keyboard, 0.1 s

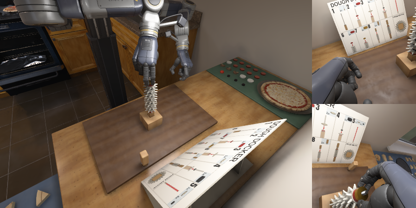R -14 307 418, 0 100 0, -13 0 -99, 20, tips 9 29 124, 24 63 125, 6 65 126, -10 43 56, -22 42 51. L 111 426 595, -34 91 -22, -54 0 84, 30, tips 16 -16 107, 16 -78 108, 6 -44 74, -10 -40 66, -22 -39 59. Base. Camera 584, 1 72 69, 100 -2 0

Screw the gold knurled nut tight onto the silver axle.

R> r1 z2 thumb 0 -1 0 index 0 2 0 middle 0 2 0
